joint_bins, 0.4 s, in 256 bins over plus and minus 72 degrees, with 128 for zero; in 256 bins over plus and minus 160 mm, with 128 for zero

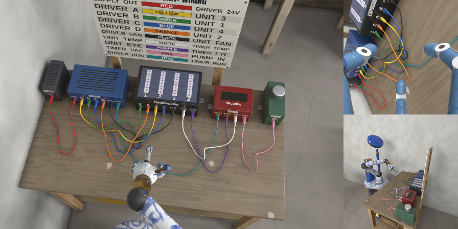R joints 102 52 144 134 -68 66 -118, 422 1 194, 74 0 -67, -67 1 -74, 78, tips 0 -47 146, 41 23 147, -40 24 146. Torso joints 367. Base. Camera 37 -126 1478, 41 5 -91, 12 -99 0

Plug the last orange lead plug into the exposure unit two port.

done
